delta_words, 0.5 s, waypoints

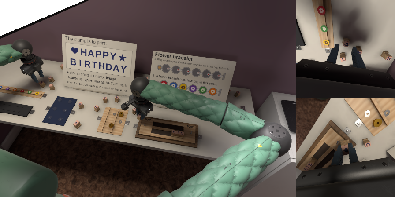R -13 837 573, -1 100 1, -74 -1 68, 17. L -603 854 832, 0 100 0, 36 0 93, 36. Camera 1724, 2 78 63, 100 -3 0

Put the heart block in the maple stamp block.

R right 145 near 22 cw 41 tipright 1 close 17 L down 1 away 1 cw 1
